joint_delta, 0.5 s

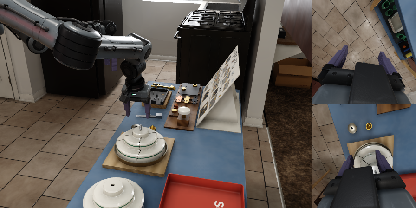R joints 58 57 -78 97 -64 -16 73, 478 -301 136, 14 15 -98, 75 -66 1, 68. L joints 28 1 1 71 5 -99 -7, 589 271 129, 0 0 -100, 0 -100 0, 94. Torso joints 571. Base. Camera 46 -1206 684, 44 78 -45, 87 -49 1

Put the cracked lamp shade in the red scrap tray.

R442635534627590406855507 L500501499500500500500500 B500500500
